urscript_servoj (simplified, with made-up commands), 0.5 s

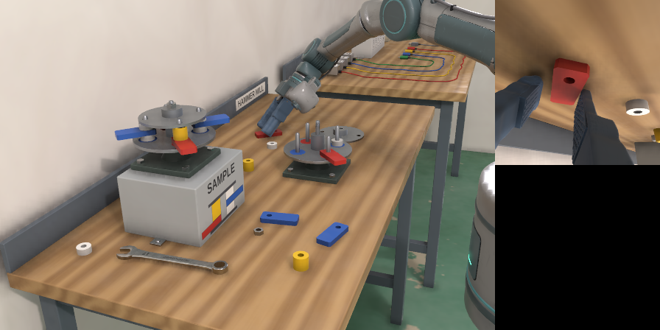R joints 39 74 45 46 65 -97, 728 -359 21, 46 46 -76, -62 78 11, 40. Torso joints 179. Camera 174 982 530, 39 -84 -39, -91 -40 -4
servoj([0.6822, 1.2938, 0.7786, 0.7995, 1.1350, -1.6902])
rq_move(142)
set_torso([0.179])

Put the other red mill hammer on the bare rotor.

servoj([0.6820, 1.2942, 0.7779, 0.7996, 1.1291, -1.6947])
rq_move(210)
